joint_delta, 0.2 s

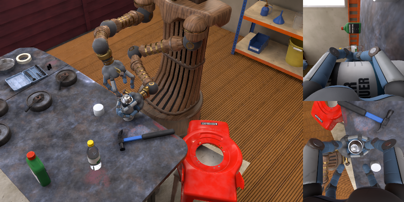R joints -12 102 -74 43 106 -103 112, 685 267 970, -21 26 -94, 61 -72 -33, 94, tips 0 -57 179, 57 1 178, 0 57 179, -57 0 179. L joints -65 67 106 133 23 -66 -39, 742 289 818, 100 8 -3, 3 -71 -71, 2, tips 0 9 170, 9 0 170, 0 -13 170, -10 0 169. Torso joints 18. Camera 1372 1265 2064, -48 -52 -71, -74 67 0

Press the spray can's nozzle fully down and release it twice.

R484497505480510498491501i500500500m500500500r500500500 L501502497502493497502498t503474477i474511481m504512493r521511486
